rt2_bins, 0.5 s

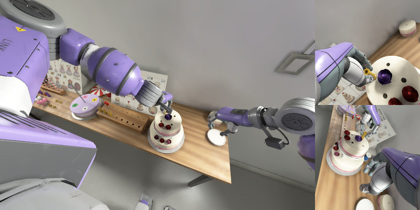R 386 -130 245, 0 1 -100, 50 86 1, 30, tips 15 24 125, 23 69 125, 6 70 125, -10 40 66. L 437 108 216, 5 1 -100, -98 21 -5, 10, tips 15 -35 124, 24 -59 125, 7 -60 125, -11 -43 56. Base. Head 20 48. Camera 100 27 634, 63 23 -74, 34 -94 0

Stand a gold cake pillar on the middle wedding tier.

0 128 128 128 128 128 128 175 128 128 128 128 128 128 128 128 128 128 128 128 128 128 128 128 128 128 218 127 138 131 129 122 129 129 121 130 128 128 128 128 128 128 128 128
